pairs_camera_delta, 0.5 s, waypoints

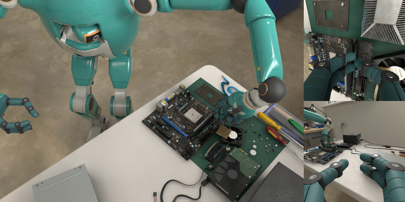R -345 51 783, 94 31 -12, -32 75 -58, 20, tips 0 -19 146, 12 18 146, -12 18 147. L 234 48 952, -38 33 86, 62 78 -3, 0, tips 0 8 144, 12 -5 146, -12 -6 146. Camera 835, 0 -61 -79

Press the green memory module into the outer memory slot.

R: position x=+0 y=+0 z=+0 grip=+1 thumb thumb_x=+0 thumb_y=+0 thumb_z=+0 index index_x=+0 index_y=+0 index_z=+0 middle middle_x=+0 middle_y=+0 middle_z=+0 | L: position x=-2 y=+2 z=+5 rotation rx=+1.8 ry=-0.7 rz=-0.1 thumb thumb_x=+0 thumb_y=-11 thumb_z=-6 index index_x=+0 index_y=+9 index_z=-5 middle middle_x=+0 middle_y=+8 middle_z=-4
